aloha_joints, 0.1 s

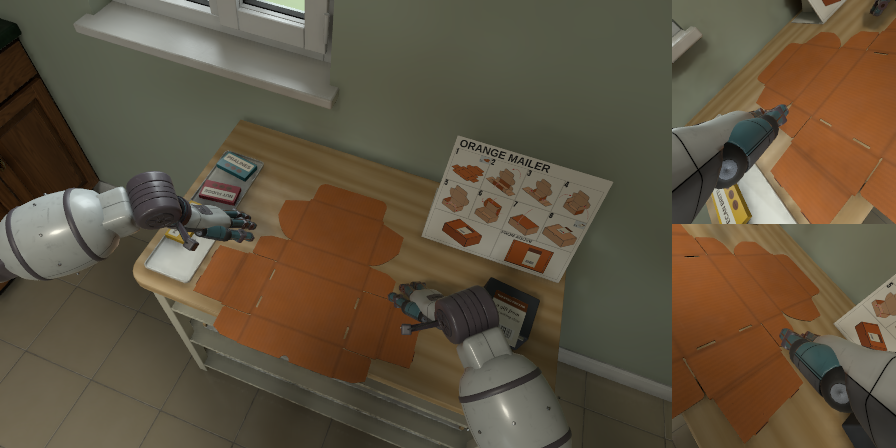R joints 56 50 -39 111 53 -82 18, 646 -256 868, -24 -10 -96, 89 38 -26, 35, tips 72 128 92, 37 177 119, 7 189 126. L joints 67 56 -51 114 57 -78 29, 646 250 907, -23 9 -97, -91 32 24, 35, tips 72 -128 92, 37 -177 119, 6 -190 125. Torso joints 485. Base. Camera 224 -156 1823, 55 15 -82, 34 -94 6
[1.172, 0.975, -0.894, 1.990, 0.988, -1.369, 0.503, 0.30, 0.072, -0.128, 0.092, 0.037, -0.177, 0.119, 0.006, -0.190, 0.125, 0.973, 0.872, -0.677, 1.934, 0.928, -1.428, 0.316, 0.29, 0.072, 0.128, 0.092, 0.037, 0.177, 0.119, 0.007, 0.189, 0.126, 0.485, 0.000, 0.000, 0.000]

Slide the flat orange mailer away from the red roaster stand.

[1.132, 0.977, -0.907, 1.965, 0.980, -1.324, 0.462, 0.30, 0.072, -0.128, 0.092, 0.037, -0.177, 0.119, 0.006, -0.190, 0.125, 0.961, 0.871, -0.679, 1.931, 0.919, -1.416, 0.315, 0.30, 0.072, 0.128, 0.092, 0.038, 0.177, 0.119, 0.006, 0.189, 0.126, 0.485, 0.000, 0.000, 0.000]
